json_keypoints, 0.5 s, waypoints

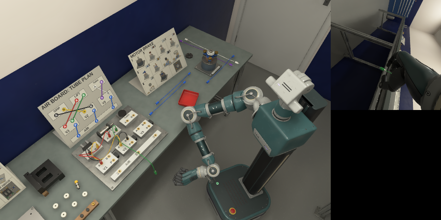R 500 -100 751, 50 -77 -40, 84 54 0, 17, tips 17 24 106, 17 69 108, 6 44 75, -10 40 66, -21 39 60. Base. Camera 773 425 2100, -23 -57 -79, -93 37 0
{"arm": {"points": [440.3, -8.1, 799.6, 484.6, -110.2, 751.0, 515.5, -90.2, 751.1], "thumb": [17.4, 24.4, 106.4], "index": [17.0, 68.7, 107.7], "middle": [6.3, 43.7, 74.5], "ring": [-10.2, 40.1, 66.3], "little": [-21.2, 38.9, 59.7]}, "base": [0.0, 0.0, 0.000]}

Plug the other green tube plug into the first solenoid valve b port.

{"arm": {"points": [542.7, -64.8, 806.3, 578.5, -159.3, 739.0, 609.4, -139.3, 737.4], "thumb": [17.4, 24.6, 106.4], "index": [16.9, 68.6, 107.7], "middle": [6.2, 44.0, 74.5], "ring": [-10.2, 40.1, 66.2], "little": [-20.9, 38.8, 59.8]}}
